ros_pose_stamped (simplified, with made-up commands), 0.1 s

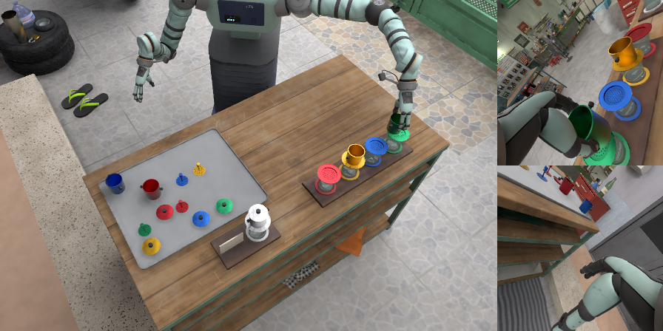R 425 -366 795, 0 0 -100, 94 -33 0, 81, tips 13 -10 103, 18 89 104, 3 90 105. L 576 612 922, 0 0 -100, -97 -22 0, 49, tips 13 -12 104, 17 -76 107, 3 -72 105. Base. Camera 1546 195 1961, -57 -6 -82, -12 99 0
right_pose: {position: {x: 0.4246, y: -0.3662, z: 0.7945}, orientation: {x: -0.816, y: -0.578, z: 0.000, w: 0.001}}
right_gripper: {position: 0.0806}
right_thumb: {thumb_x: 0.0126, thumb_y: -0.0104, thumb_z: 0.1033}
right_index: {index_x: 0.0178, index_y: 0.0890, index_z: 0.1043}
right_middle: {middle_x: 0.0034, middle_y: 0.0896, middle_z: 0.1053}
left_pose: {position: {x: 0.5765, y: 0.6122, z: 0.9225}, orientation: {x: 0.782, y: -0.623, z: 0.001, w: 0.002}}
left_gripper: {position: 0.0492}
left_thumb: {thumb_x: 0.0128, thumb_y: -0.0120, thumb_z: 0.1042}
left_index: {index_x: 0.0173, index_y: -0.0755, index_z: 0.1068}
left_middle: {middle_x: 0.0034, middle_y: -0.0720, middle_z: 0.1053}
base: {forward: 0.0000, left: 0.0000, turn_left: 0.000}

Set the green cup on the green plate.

right_pose: {position: {x: 0.4247, y: -0.3665, z: 0.7944}, orientation: {x: -0.816, y: -0.578, z: 0.000, w: 0.002}}
left_pose: {position: {x: 0.5705, y: 0.6363, z: 0.9170}, orientation: {x: 0.775, y: -0.632, z: -0.001, w: 0.000}}
left_gripper: {position: 0.0343}
left_thumb: {thumb_x: 0.0129, thumb_y: -0.0259, thumb_z: 0.1021}
left_index: {index_x: 0.0174, index_y: -0.0740, index_z: 0.1072}
left_middle: {middle_x: 0.0040, middle_y: -0.0608, middle_z: 0.1035}
base: {forward: -0.0001, left: 0.0001, turn_left: 0.000}
